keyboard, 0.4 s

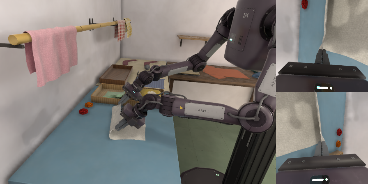R -75 483 922, -66 73 -17, -74 -67 -3, 2. L -63 484 682, -67 73 11, 74 67 4, 2. Base. Camera 547, 2 40 91, 100 -6 0

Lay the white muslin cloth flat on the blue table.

R> d26 f7 w1 x2 L> d27 f6 w1 x2
